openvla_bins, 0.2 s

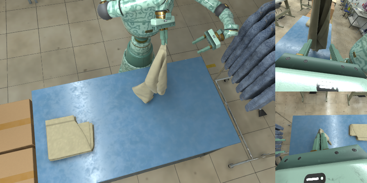R 135 -250 1080, 13 89 43, -89 29 -35, 3. L 350 -263 1259, -88 42 20, -33 -86 38, 60. Base. Camera 1497, 6 -42 -91

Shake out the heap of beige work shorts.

128 128 128 128 128 128 7 128 128 128 128 128 128 140 128 128 128
